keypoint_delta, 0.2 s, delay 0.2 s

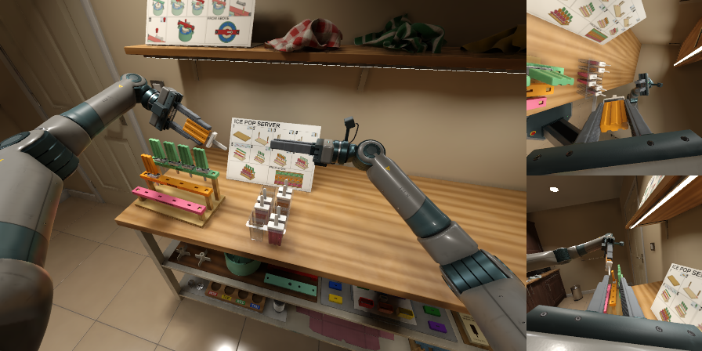R 39 295 547, -95 2 31, 30 31 90, 26. L -195 287 597, 83 47 -31, 53 -83 18, 46. Base. Head 14 37. Camera 1490, 0 61 80, 100 0 0

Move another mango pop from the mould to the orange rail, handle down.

R503517526541647471542628475 L449523504422625498385572538 B500500500 E500501
